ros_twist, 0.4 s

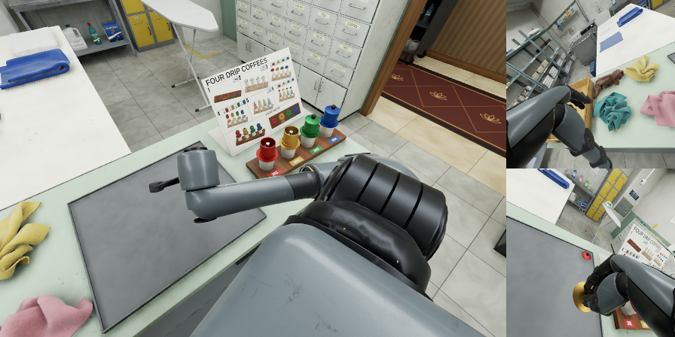R 440 -259 150, 4 -1 -100, 78 -62 4, 7, tips 16 35 123, 25 59 124, 6 58 124, -14 42 56. L 429 466 363, 0 0 -100, -98 -19 0, 96, tips 17 13 122, 29 -106 123, 6 -107 125, -18 -107 121. Base. Head -52 50. Camera 97 -60 659, 39 -50 -77, -79 -62 0

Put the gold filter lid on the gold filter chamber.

right_twist: {linear: {x: -0.011, y: -0.233, z: 0.067}, angular: {x: 0.01, y: 0.00, z: -0.56}}
right_gripper: {position: 0.000}
right_thumb: {thumb_x: 0.000, thumb_y: 0.000, thumb_z: 0.000}
right_index: {index_x: 0.000, index_y: 0.000, index_z: 0.000}
right_middle: {middle_x: 0.000, middle_y: 0.000, middle_z: 0.000}
right_ring: {ring_x: 0.000, ring_y: 0.000, ring_z: 0.000}
left_twist: {linear: {x: 0.000, y: 0.000, z: 0.000}, angular: {x: 0.00, y: 0.00, z: 0.00}}
left_gripper: {position: 0.096}
left_thumb: {thumb_x: 0.000, thumb_y: 0.000, thumb_z: 0.000}
left_index: {index_x: 0.000, index_y: 0.000, index_z: 0.000}
left_middle: {middle_x: 0.000, middle_y: 0.000, middle_z: 0.000}
left_ring: {ring_x: 0.000, ring_y: 0.000, ring_z: 0.000}
cmd_vel: {linear: {x: 0.000, y: 0.000}, angular: {z: 0.000}}
head: {pan: 0.00, tilt: 0.00}
